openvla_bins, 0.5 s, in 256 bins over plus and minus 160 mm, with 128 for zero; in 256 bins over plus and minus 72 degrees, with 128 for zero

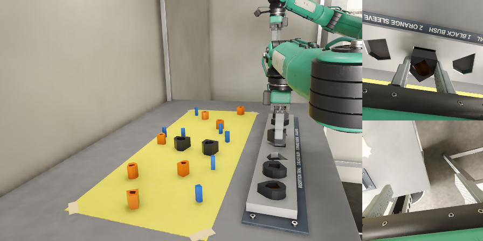R 432 -346 1252, 6 95 29, 43 -29 86, 110. L 271 31 761, 5 96 29, -35 29 -89, 40. Base. Camera 326, -5 -95 -29

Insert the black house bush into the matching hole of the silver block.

128 128 128 128 128 128 255 128 131 128 128 128 127 70 128 128 128
